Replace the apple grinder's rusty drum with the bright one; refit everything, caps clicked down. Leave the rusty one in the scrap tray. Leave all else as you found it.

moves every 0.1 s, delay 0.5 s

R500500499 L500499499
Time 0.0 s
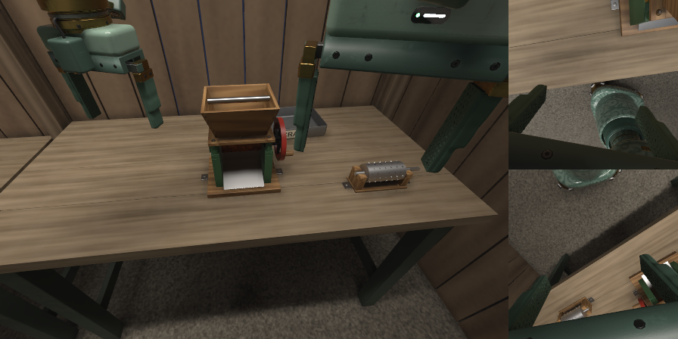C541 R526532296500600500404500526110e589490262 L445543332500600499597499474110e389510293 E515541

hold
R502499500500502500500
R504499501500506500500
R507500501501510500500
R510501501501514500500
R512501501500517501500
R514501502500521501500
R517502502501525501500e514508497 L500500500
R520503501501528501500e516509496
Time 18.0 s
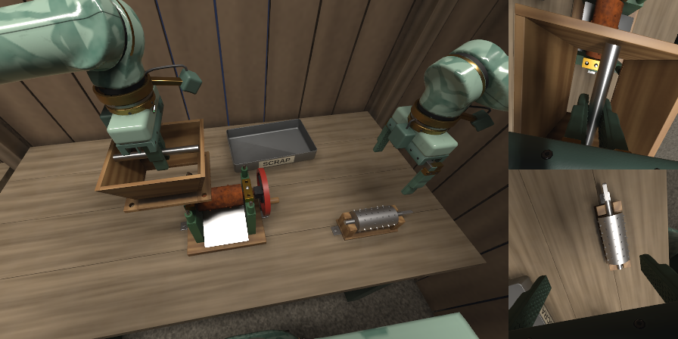C551 R576596330500600500516500401110e627534280 L450577317501600500517500401013e386526278 E492551

L477541495501499500500
L490547497
L497549499
L500550500
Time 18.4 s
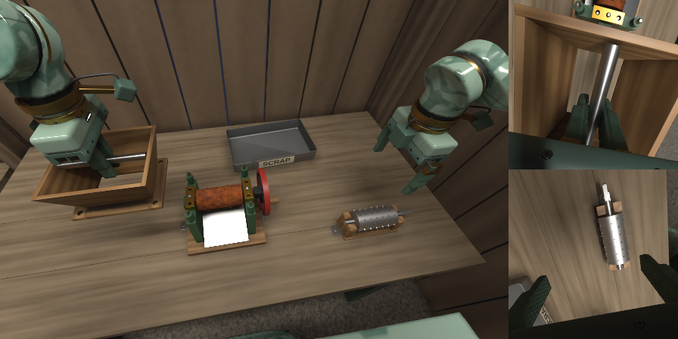C551 R576596330500600500516500401110e627534280 L428579313501600500517500401013e374531264 E492551

L501550500
L501548499
L501538499
L501528499
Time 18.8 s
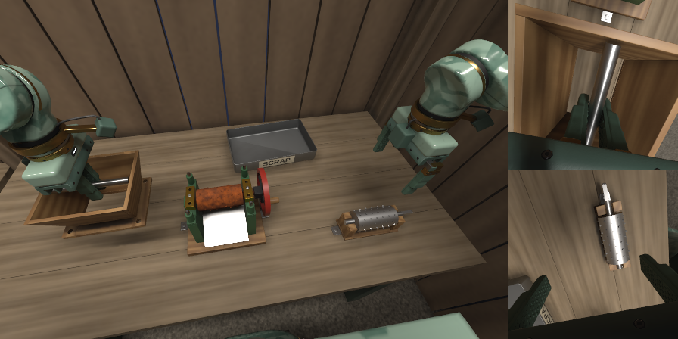C551 R576596330501600500516500401110e627534280 L420599311501600500518500402013e371542258 E492551

L501519500
L501513500
L501507499
hold
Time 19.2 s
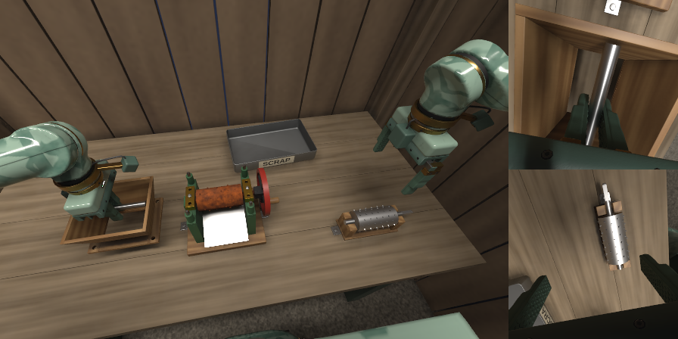C551 R576596330501600500516500401110e627534280 L420621311501600500518500402013e373552259 E492551

L500501499
hold
L500502499500500500531
hold
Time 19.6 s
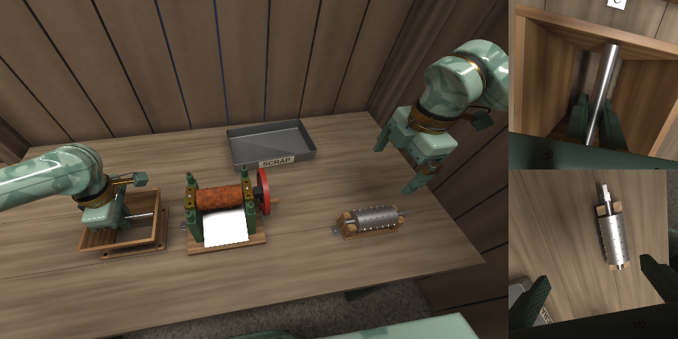C551 R576596330501600500516500401110e627534280 L420629312501600500517500402013e374555259 E492551

hold
hold
L500497499
L500488500
L500477500
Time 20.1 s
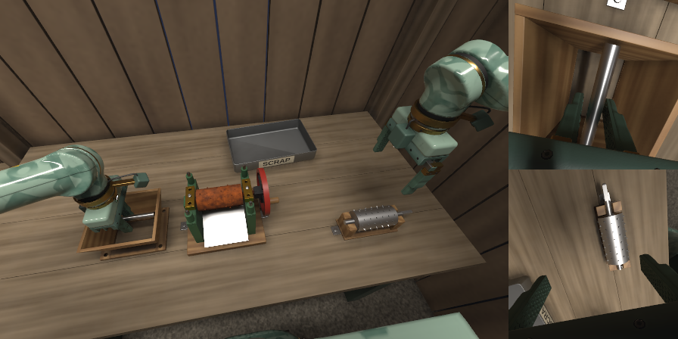C551 R576596330501600500516500401110e627534280 L420629312501600500517500402044e374556259 E492551

L500465500500496500500
L500457499499491500500
L503456500499486500500
L507461501500483500500
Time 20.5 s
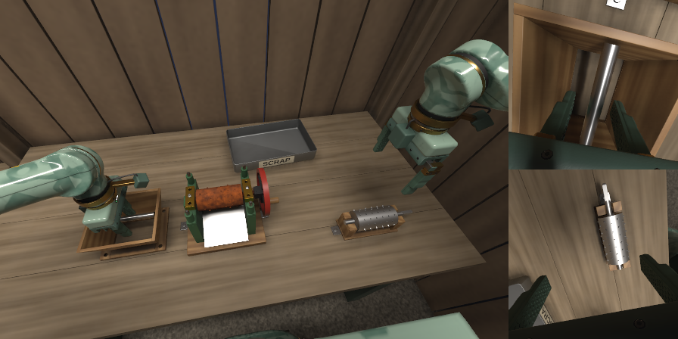C551 R576596330501600500516500401110e627534280 L420627312501600500517500402044e374555259 E492551

L513467501499482500500
L518471502499482500500
L524476504500482500500
L530480504500481500500
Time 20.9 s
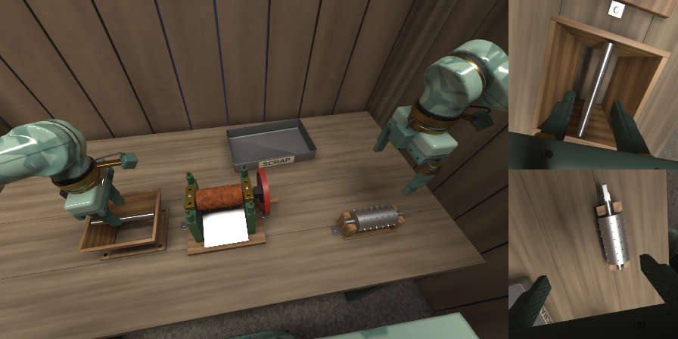C551 R576596330501600500516500401110e627534280 L420610312501600501530500405044e372546259 E492551

L535484505499481500500
L539488506499482499500
L541491506500482499500
L542493506500482499489
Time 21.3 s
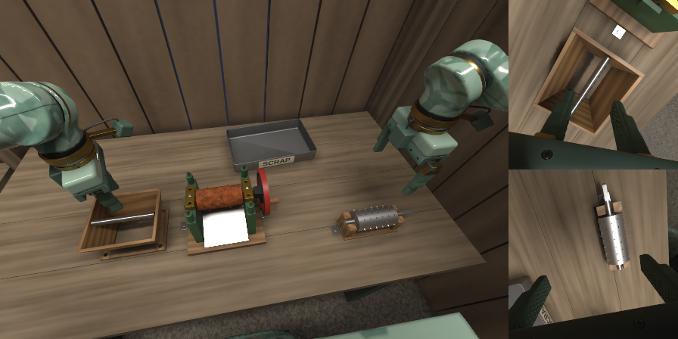C551 R576596330501600500516500401110e627534280 L428597313500600501555500417044e375539265 E492551

L542495506500482500500
L543496506500481500500
L543498506500482499500
L543500506500482499500
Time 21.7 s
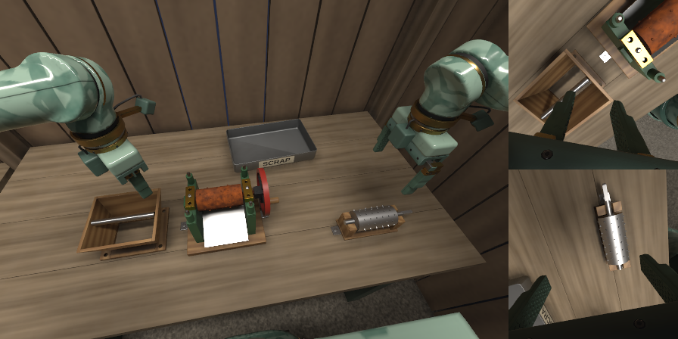C551 R576596330501600500516500401110e627534280 L445591316500600500577500436044e384533277 E492551

L542500506500482499500e536497518
L542500506500482499500
L543501506500482499500
L543501506501482499500
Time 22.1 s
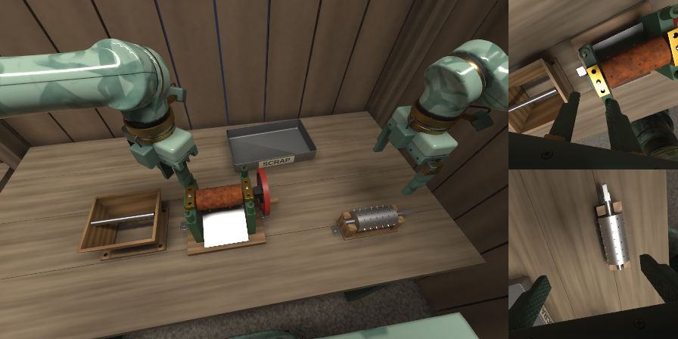C551 R576596330501600500516500401110e627534280 L464590319500600500592500460033e399528288 E492551

L542500507501482500500
L540500507500482500500
L533500505500486499500
L523500503501490499500
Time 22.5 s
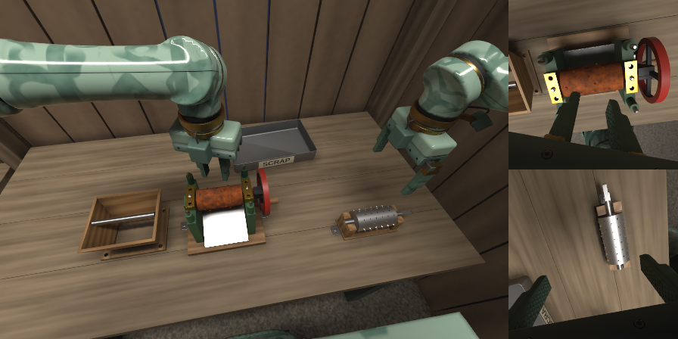C551 R576596330501600500516500401110e627534280 L483590323500600499599500487033e417526296 E492551

L512500501
L503500500500499499500
L500499500
hold
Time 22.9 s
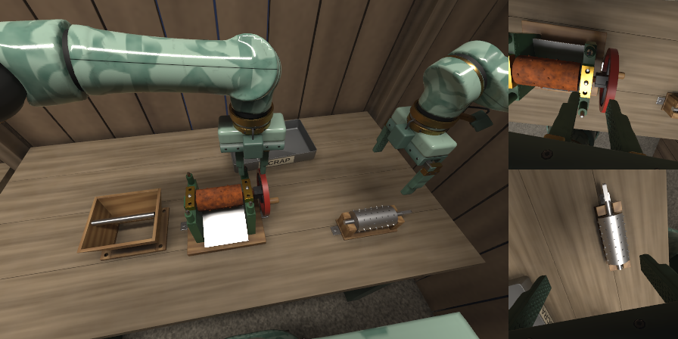C551 R576596330501600500516500401110e627534280 L500591326500600500599500513033e434524299 E492551

hold
hold
L499510500500500501500
L499520501
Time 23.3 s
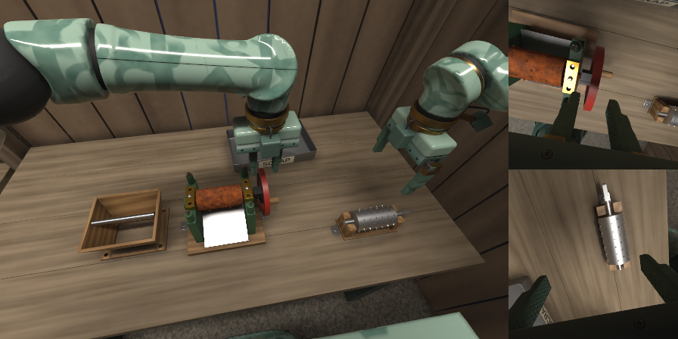C551 R576596330501600500516500401110e627534280 L503591326501600500598499517033e437524299 E492551

L499525501
L499527500
L500524499500499500500
L500519499
L500511500
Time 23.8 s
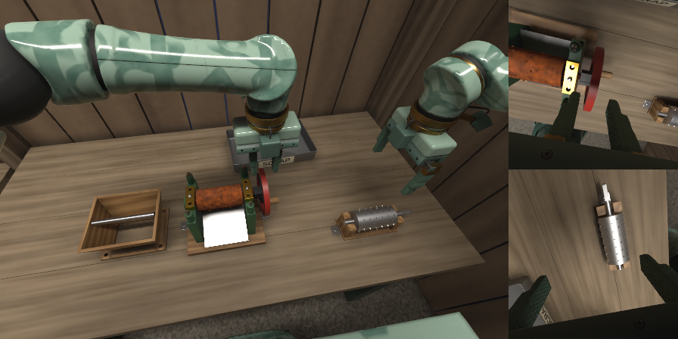C551 R576596330501600500516500401110e627534280 L503594327500600500599500517033e438527300 E492551

hold
hold
L500499499500500500467
hold
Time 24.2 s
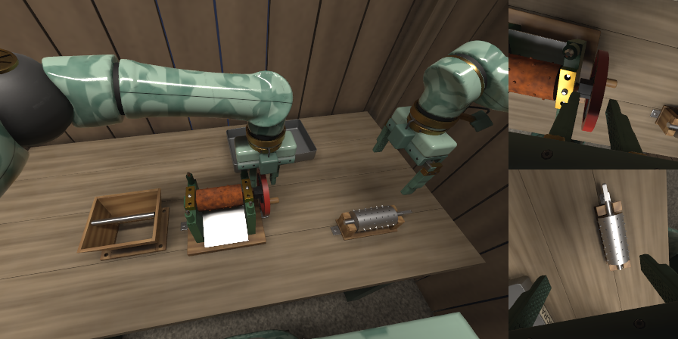C551 R576596330501600500516500401110e627534280 L503605327500600500598501518033e439533300 E492551

hold
hold
hold
hold
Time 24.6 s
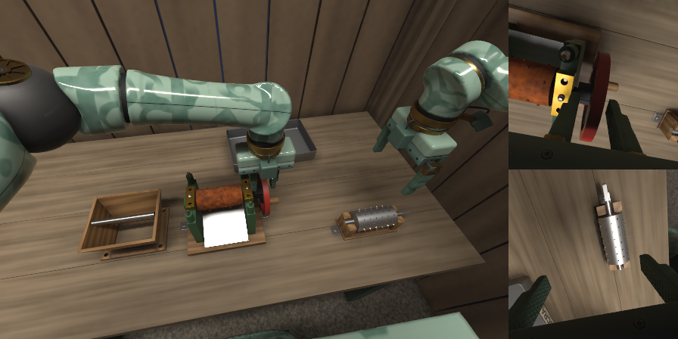C551 R576596330501600500516500401110e627534280 L503607327500600500598500518033e439534300 E492551

hold
hold
L499499500
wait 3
L507499500
L515499502
L521499503
L521497503
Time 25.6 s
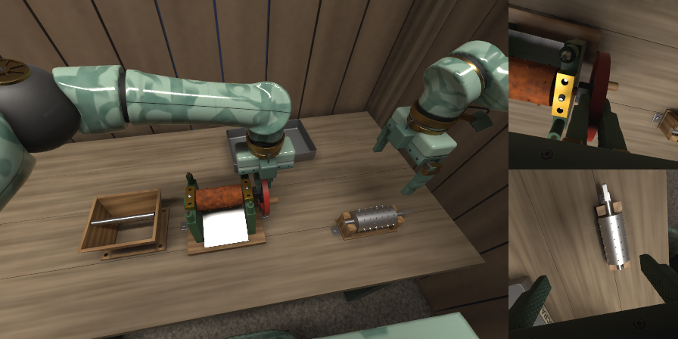C551 R576596330501600500516500401110e627534280 L503607327500600499598501518012e439534300 E492551

L517486502
L511473501
L505460500
L498451499
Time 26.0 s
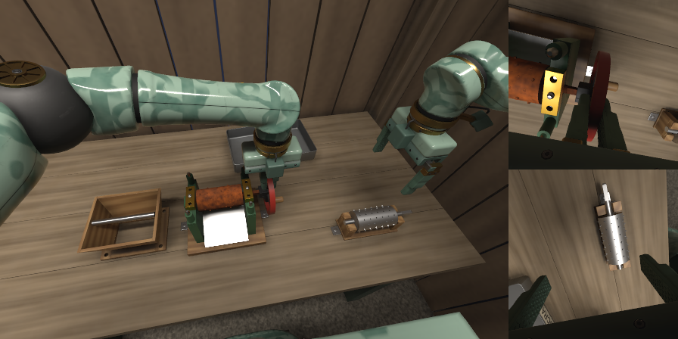C551 R576596330501600500516500401110e627534280 L508607328499600499598501518012e445535300 E492551

L485452497
R498499499500500500460 L472460494
R488499499500500500460 L459474492
R476500498500500500460 L450489491
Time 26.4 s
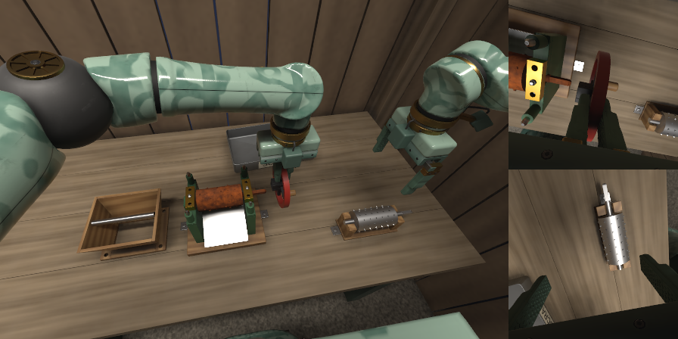C551 R576596330501600500516500401110e627534280 L514596329500600500598500518012e449529300 E492551

R463500497500500500488e485497523 L445497490
R452500497e477496531 L445500489
R447499496 L445500489e449502486
R447500496 L445500489500500501500e451504483
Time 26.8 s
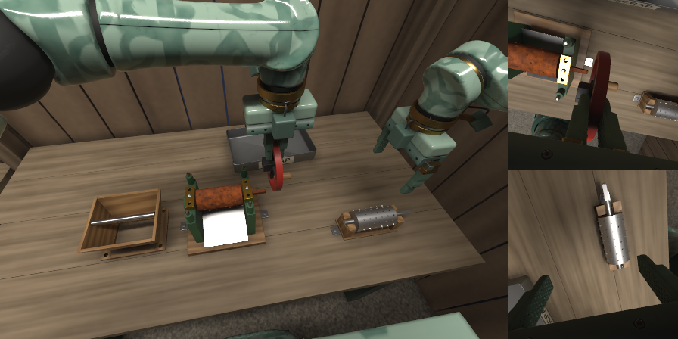C551 R574596330500600500516500401074e626534281 L503579326500600500598500518012e437517298 E492551

R447500496 L445500490
R447500496 L445500490
R447500496500499501500 L445500489
R448500496 L446500489
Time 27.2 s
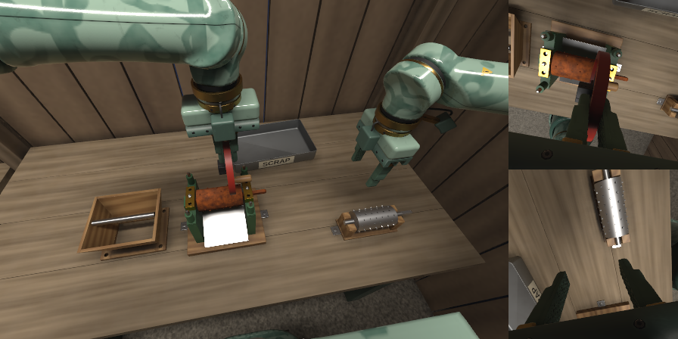C551 R554597329501600500516500401062e617534294 L480578322500600500598500518012e414516293 E492551

R448500496 L446500489
R447500496 L446500489
R447500496 L445500489
R450500496e453499511 L447500489
